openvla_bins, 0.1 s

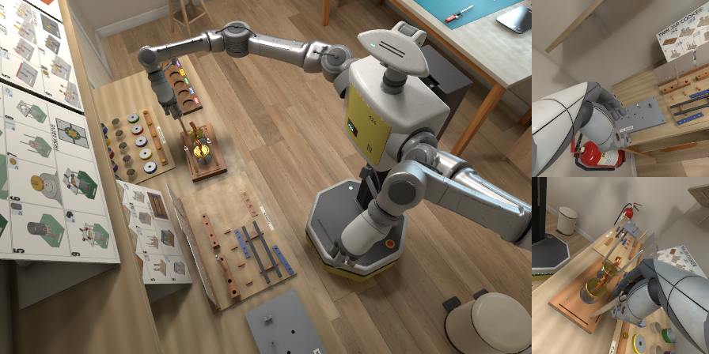R -372 -269 1406, 7 52 85, 39 77 -51, 18, tips 16 33 135, 26 68 136, 7 68 135, -11 43 71. L 196 176 820, 8 51 85, 76 -59 28, 35, tips 14 -25 134, 26 -77 136, 7 -77 135, -11 -43 71. Base. Camera 2061, -8 -51 -85

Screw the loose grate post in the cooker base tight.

128 128 128 128 128 128 46 128 128 128 128 128 128 128 128 128 128 128 128 128 128 128 128 128 128 86 128 128 128 128 128 128 128 128 128 128 128 128 128 128 128
